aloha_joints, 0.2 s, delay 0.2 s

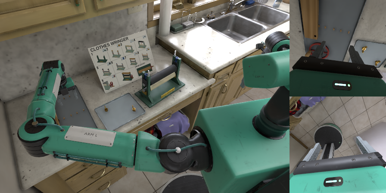R joints 105 63 -78 137 -67 102 -103, 364 -251 279, 0 0 -100, 0 -100 0, 110. L joints 108 74 -113 75 96 -86 21, 563 652 147, -1 -1 -100, 37 -93 0, 72. Torso joints 589. Base. Camera -145 378 856, 67 -13 -73, -20 -98 0
[1.886, 1.296, -1.969, 1.308, 1.683, -1.508, 0.372, 0.65, 1.829, 1.101, -1.359, 2.387, -1.162, 1.780, -1.799, 1.00, 0.589, 0.000, 0.000, 0.000]

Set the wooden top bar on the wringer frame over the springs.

[1.811, 1.279, -1.997, 1.032, 1.737, -1.438, 0.087, 0.65, 1.828, 1.102, -1.360, 2.387, -1.164, 1.780, -1.799, 1.00, 0.590, 0.000, 0.000, 0.000]
